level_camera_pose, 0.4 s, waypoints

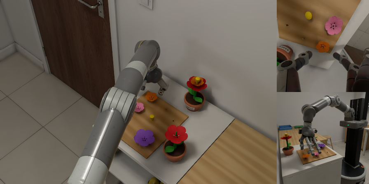R 48 1244 1130, 8 98 16, -91 1 41, 68, tips 0 -47 176, 30 125 157, 0 44 178, -30 125 157. Base. Camera 1337, -1 75 67, 100 1 0
R512811532508598516409501541068t500500500i500500500m500500500r500500500 B500500500

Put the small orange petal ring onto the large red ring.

R512820532508598516409501541061t500503500i500499501m500496500r500500501
